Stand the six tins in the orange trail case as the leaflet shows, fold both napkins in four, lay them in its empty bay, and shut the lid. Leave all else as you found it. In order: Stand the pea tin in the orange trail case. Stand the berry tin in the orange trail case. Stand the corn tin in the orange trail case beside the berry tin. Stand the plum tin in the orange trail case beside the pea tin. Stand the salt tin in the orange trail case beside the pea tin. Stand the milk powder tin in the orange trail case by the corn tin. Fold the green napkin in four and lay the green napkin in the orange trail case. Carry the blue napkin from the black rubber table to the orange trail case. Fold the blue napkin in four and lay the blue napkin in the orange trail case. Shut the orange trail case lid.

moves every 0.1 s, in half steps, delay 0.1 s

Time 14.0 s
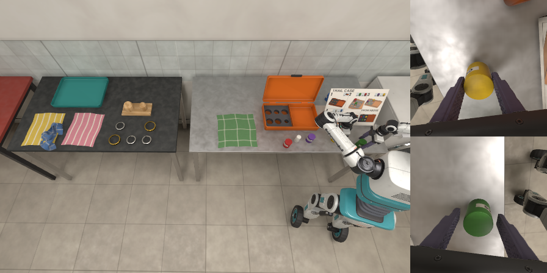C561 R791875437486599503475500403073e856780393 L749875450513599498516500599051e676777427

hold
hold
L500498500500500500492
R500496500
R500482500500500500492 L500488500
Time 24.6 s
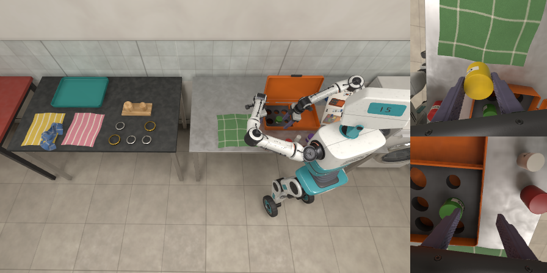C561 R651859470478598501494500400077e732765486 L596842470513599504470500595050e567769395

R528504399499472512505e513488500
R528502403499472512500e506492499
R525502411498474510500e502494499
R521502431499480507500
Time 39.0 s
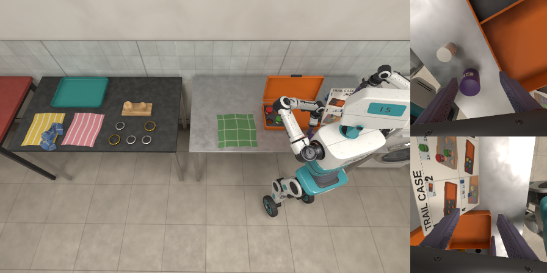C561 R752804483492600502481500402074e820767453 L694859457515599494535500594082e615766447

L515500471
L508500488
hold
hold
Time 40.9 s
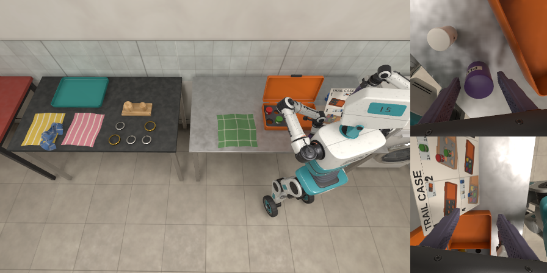C561 R752804483492600502481500402074e820767453 L701874449516599493540500592074e623774452

hold
L500496500
L500480500
L500458500500500500492
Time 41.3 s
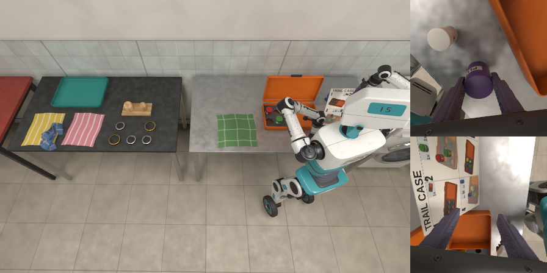C561 R752804483492600502481500402074e820767453 L701874449516599493540500592051e623774452

L500430500
L496410502e479450483
L479412512e465452476
L458428524e448468473
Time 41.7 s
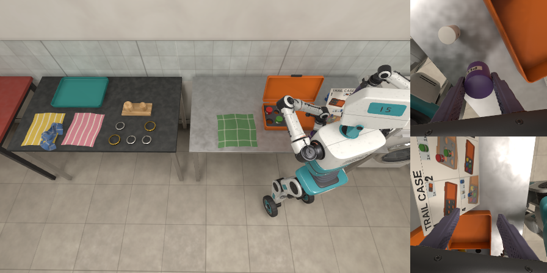C561 R752804483492600502481500402074e820767453 L700860449516599493540500592050e620766449

L431460536e434492471
L412490549e427510470
L407504552e428516467
L405506552e436512466
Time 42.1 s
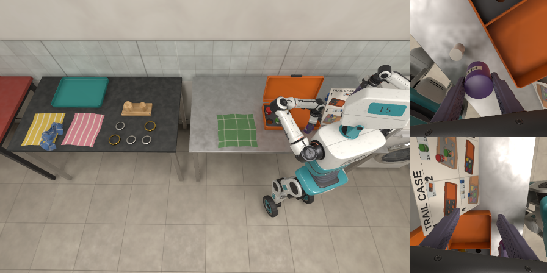C561 R752804483491600502481500402074e820767453 L687850457516598493540500591050e606763443

L405504552e442512465
L405504552e449514466
L405504552e457516469
L406504554e462514471
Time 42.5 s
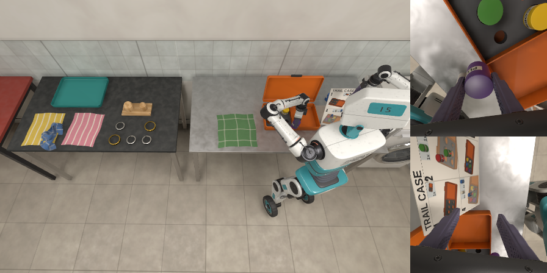C561 R752804483492600502481500402074e820767453 L666851469516598493540500591050e593767435

L408502553e472512478
L407504552e475512479
L409504551e483514486
L416502547e486514489
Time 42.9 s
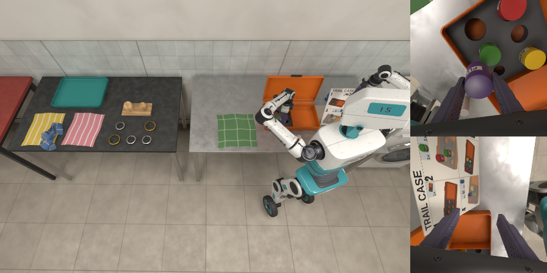C561 R752804483492600502481500402074e820767453 L645852480516598493540500591050e586770430

L435502536e493508494
L456502525e497506497
L480500514e500502500
L494500505e500500500
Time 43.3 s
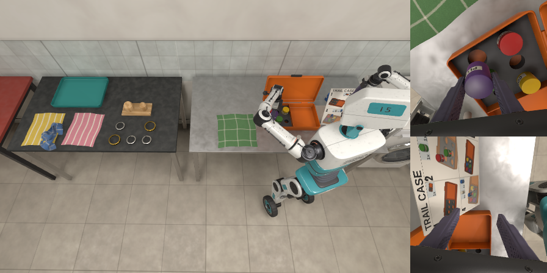C561 R752804483492600502481500402074e820767453 L630852489516598493540500591050e584773429

L500500500e500500500
Le499498498
hold
hold
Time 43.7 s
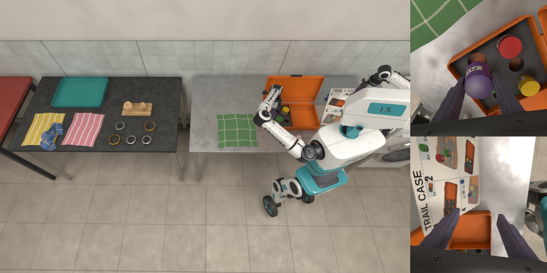C561 R752804483492600502481500402074e820767453 L630852489516599493540500591050e584773429

L502516499
L503534501
L501548502
L500554500
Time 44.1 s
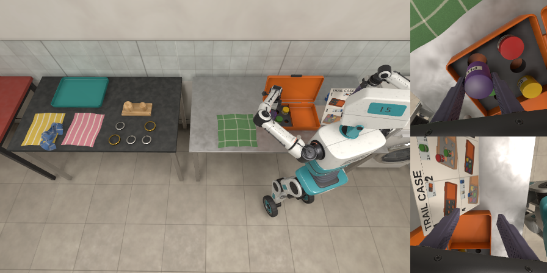C561 R752804483492600502481500402074e820767453 L630856489516599493540500591050e584774429

L502546499
L500534500e501512502
L500530500e501510502
L500530500e501512502
